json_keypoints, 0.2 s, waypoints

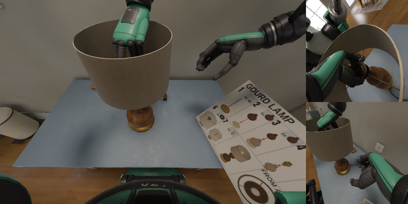R 417 -177 348, -34 47 -82, 82 57 -1, 47, tips 15 16 124, 21 78 125, 4 78 125, -13 78 122, -27 80 110. L 421 69 366, -1 -1 -100, 93 -37 0, 49, tips 16 -14 124, 24 -79 125, 6 -78 125, -10 -43 56, -22 -42 51. Base. Head 0 45. Camera 140 0 551, 60 0 -80, 0 -100 0
{"right": {"points": [457.6, -233.1, 445.3, 389.7, -195.7, 347.8, 444.6, -157.4, 347.3], "thumb": [14.7, 15.7, 124.3], "index": [21.1, 77.6, 125.3], "middle": [3.8, 77.6, 125.1], "ring": [-12.6, 77.9, 121.7], "little": [-27.1, 80.3, 109.6]}, "left": {"points": [422.2, 69.5, 485.7, 453.6, 55.9, 365.6, 389.2, 81.8, 365.9], "thumb": [15.8, -14.0, 124.2], "index": [23.6, -79.0, 125.4], "middle": [6.4, -77.8, 124.6], "ring": [-9.9, -43.3, 55.7], "little": [-21.9, -41.9, 50.7]}, "base": [0.0, 0.0, 0.000], "head": [0.001, 0.785]}

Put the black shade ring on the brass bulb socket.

{"right": {"points": [458.8, -233.4, 444.9, 390.7, -196.1, 347.5, 445.8, -157.6, 346.9], "thumb": [14.5, 15.4, 123.9], "ring": [-12.5, 77.9, 121.4], "little": [-27.4, 80.7, 109.0]}, "left": {"points": [423.4, 68.4, 482.9, 454.5, 55.2, 362.8, 390.7, 80.2, 363.0], "thumb": [15.3, -13.5, 124.2], "index": [23.6, -79.6, 125.9], "middle": [6.4, -77.9, 124.7], "ring": [-10.0, -43.6, 55.5], "little": [-21.5, -41.9, 50.7]}, "base": [0.0, 0.1, 0.000]}
